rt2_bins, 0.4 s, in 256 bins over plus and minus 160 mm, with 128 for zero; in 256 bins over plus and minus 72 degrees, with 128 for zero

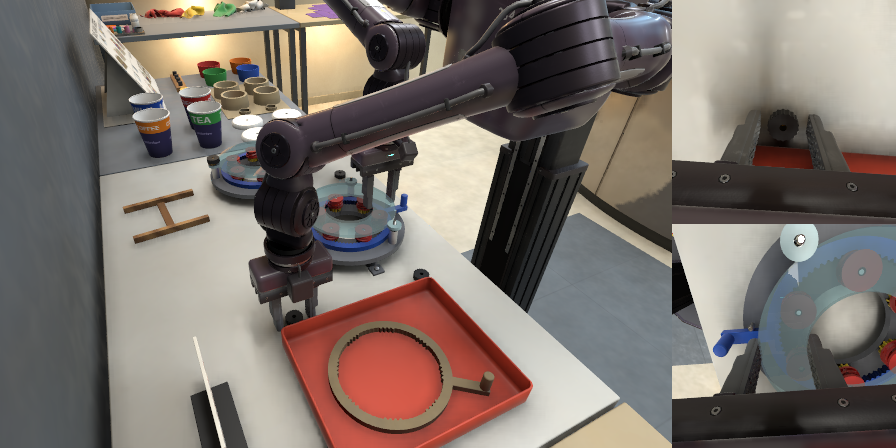R 333 -1 73, -1 -1 -100, 100 1 -1, 42. L 578 164 15, 0 0 -100, -100 -1 0, 43. Base. Camera 714 591 519, -35 -73 -59, -90 43 1

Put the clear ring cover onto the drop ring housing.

0 128 128 125 128 128 128 124 128 128 128 128 128 128 230 128 128 128
